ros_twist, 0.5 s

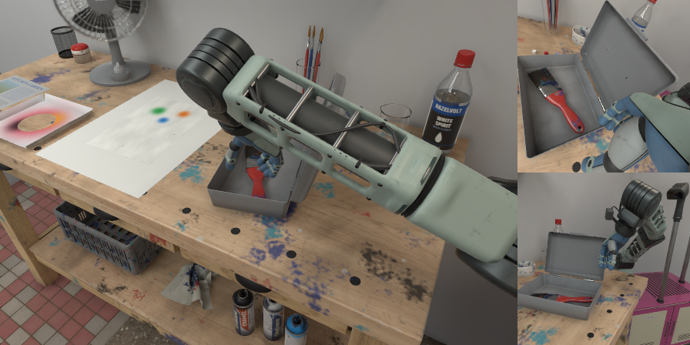R 643 553 150, 21 28 -94, 12 -96 -26, 46, tips 12 10 105, 18 68 106, 4 69 106, -11 69 102, -23 71 91. Camera 121 672 547, 76 -20 -62, -27 -96 -1

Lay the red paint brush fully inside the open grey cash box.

twist: {linear: {x: -0.018, y: 0.011, z: 0.010}, angular: {x: 0.01, y: 0.00, z: 0.03}}
gripper: {position: 0.046}
thumb: {thumb_x: 0.000, thumb_y: 0.000, thumb_z: 0.000}
index: {index_x: 0.000, index_y: 0.000, index_z: 0.000}
middle: {middle_x: 0.000, middle_y: 0.000, middle_z: 0.000}
ring: {ring_x: 0.000, ring_y: 0.000, ring_z: 0.000}
little: {little_x: 0.000, little_y: 0.000, little_z: 0.000}
